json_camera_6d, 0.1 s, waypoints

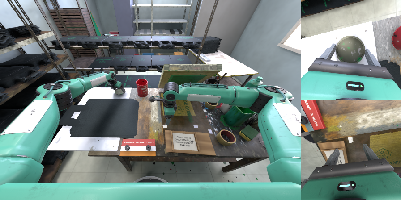R 99 107 622, 0 71 71, -1 -71 71, 80. L -282 -90 924, 15 45 88, 91 29 -29, 95. Base. Head 0 45. Camera 624, 0 -70 -71
{"right": {"position": [0.099, 0.107, 0.622], "rotation": [-1.000, 0.011, -0.005, -0.011, -0.705, 0.709], "gripper": 0.080}, "left": {"position": [-0.282, -0.090, 0.924], "rotation": [0.383, -0.849, 0.365, 0.912, 0.286, -0.294], "gripper": 0.095}, "base": [0.000, 0.000, 0.000], "head": [-0.001, 0.784]}

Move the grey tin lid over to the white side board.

{"right": {"position": [0.024, 0.084, 0.645], "rotation": [-1.000, 0.001, -0.014, -0.011, -0.707, 0.707], "gripper": 0.080}, "left": {"position": [-0.283, -0.079, 0.937], "rotation": [0.390, -0.849, 0.356, 0.910, 0.294, -0.294], "gripper": 0.093}, "base": [-0.001, 0.000, 0.000], "head": [-0.016, 0.780]}
